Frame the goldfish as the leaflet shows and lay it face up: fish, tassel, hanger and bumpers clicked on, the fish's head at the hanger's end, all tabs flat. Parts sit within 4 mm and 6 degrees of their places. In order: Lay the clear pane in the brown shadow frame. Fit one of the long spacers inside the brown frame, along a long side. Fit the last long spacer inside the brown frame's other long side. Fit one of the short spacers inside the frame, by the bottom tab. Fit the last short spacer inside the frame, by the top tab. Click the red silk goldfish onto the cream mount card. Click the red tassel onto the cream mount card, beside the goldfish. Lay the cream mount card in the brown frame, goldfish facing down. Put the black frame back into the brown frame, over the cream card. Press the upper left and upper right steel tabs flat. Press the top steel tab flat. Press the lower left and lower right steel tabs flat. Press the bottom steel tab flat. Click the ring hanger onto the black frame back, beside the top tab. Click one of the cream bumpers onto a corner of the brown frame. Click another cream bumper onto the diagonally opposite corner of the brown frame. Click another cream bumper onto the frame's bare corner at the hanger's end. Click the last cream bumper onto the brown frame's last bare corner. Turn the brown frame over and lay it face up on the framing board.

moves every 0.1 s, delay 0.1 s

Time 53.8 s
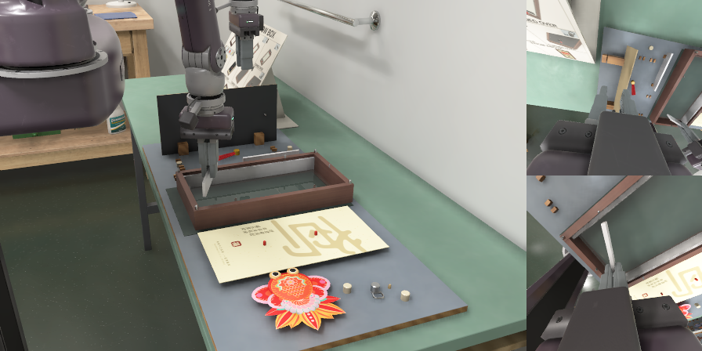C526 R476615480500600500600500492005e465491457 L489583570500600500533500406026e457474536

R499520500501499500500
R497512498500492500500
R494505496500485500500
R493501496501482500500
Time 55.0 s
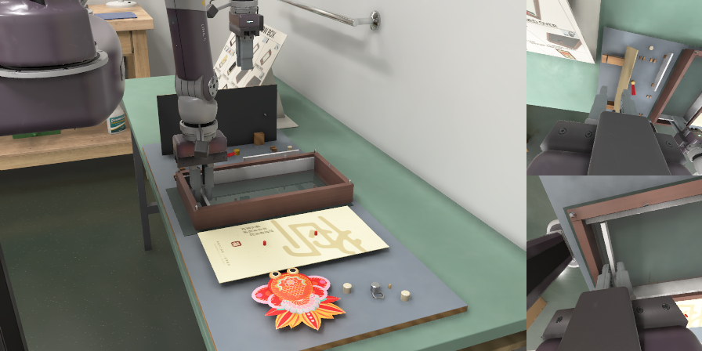C526 R472626479500600500594500534013e464502460 L489583570500600500533500406026e457474536

R499496499
R499484499
R499472499499500501500
R496477497496500508500
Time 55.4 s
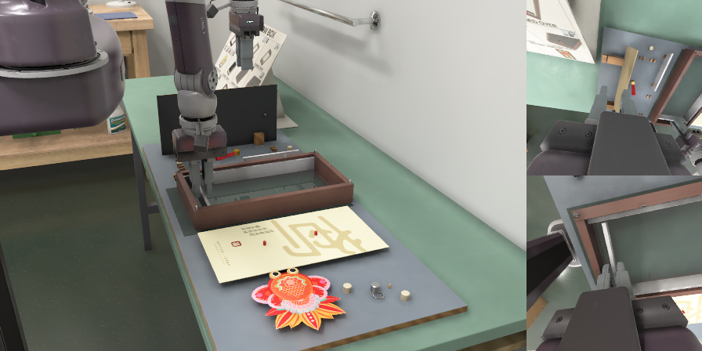C526 R471620479499600500594501534013e464496459 L489583570500600500533500406026e457474536

R492488495493500517540
R490496496492500522540
R490499497493501522529
R494503498496501514500
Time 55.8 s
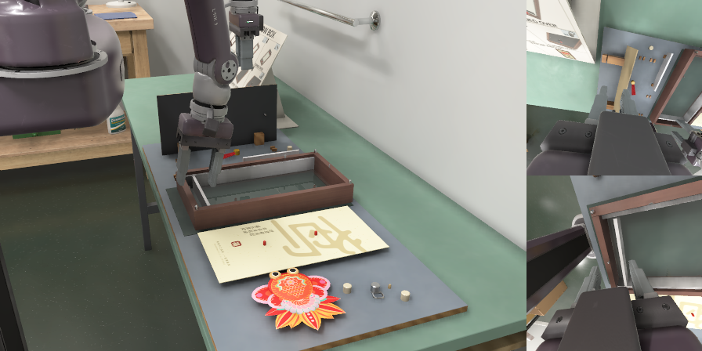C526 R468617477476597491591526533060e469497458 L489583570500600500533500406026e457474536

R497508498
R497517498
R496524498
R494517497
